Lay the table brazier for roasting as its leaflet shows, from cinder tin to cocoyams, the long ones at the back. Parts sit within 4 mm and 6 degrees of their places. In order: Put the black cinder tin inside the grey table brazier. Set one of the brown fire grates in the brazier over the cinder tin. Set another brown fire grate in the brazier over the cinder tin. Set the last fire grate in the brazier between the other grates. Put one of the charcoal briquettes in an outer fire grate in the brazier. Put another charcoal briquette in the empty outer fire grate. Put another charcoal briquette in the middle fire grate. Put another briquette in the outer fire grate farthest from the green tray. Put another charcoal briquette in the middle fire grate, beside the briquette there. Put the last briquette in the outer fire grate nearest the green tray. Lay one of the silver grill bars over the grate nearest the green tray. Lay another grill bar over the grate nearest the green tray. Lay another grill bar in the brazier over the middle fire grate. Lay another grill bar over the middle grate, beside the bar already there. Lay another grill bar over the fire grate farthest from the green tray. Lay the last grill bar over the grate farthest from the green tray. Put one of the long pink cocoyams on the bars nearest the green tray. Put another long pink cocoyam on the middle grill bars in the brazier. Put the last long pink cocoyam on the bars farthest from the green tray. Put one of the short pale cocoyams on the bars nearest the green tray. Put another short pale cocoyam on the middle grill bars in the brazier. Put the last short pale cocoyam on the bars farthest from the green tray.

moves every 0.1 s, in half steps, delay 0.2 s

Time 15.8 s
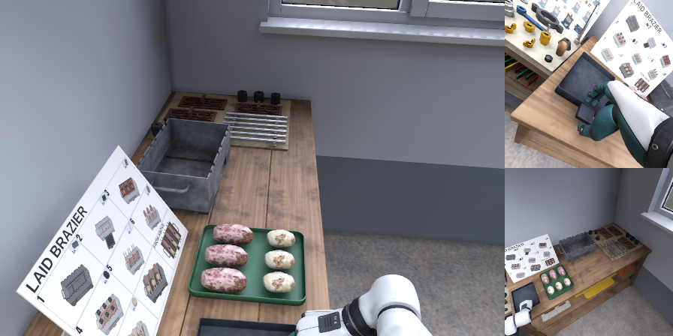C535 R535684350489599500401489507046t515516624i524578626m506578625r490540566l478539560e619684316

hold
Rt500505500i500494499m500496500
hold
Rt500505500i500495500m500496500
Rt500504500i500496500m500496500
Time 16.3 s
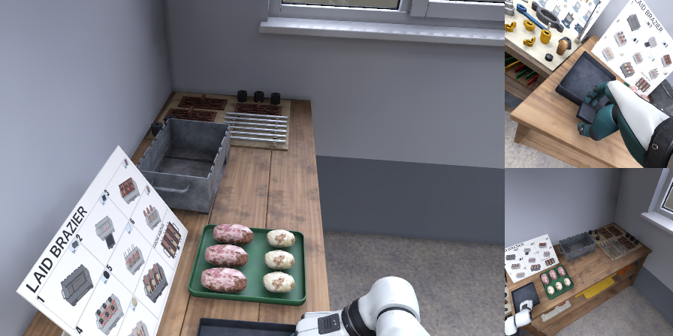C535 R535685350489599500401489507039t515520624i524573625m506575625r490540566l478539560e619684316

Rt500503500i500496500m500496500
Rt500503500i499500500m500496500
Rt500501500m501500500
Rt501509498i499496499m500497499r500500499l501500499
Rt501519495i499491498m500492497r500500497l501500497
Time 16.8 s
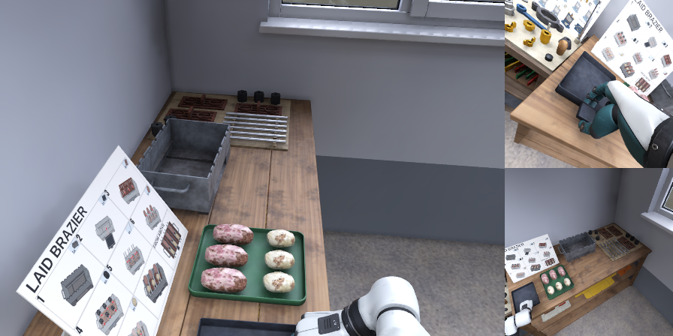C535 R535685350489599500401489507035t515522624i523572625m506571625r490540566l478539560e619684316

Rt502524493i499488497m499489496
R501494498t502522494r500500497l501500497
R501482498t502522494i499488498m500489497r500500497l501500498
R501466498l501500498
R501442498i499488497r500500497l500500498
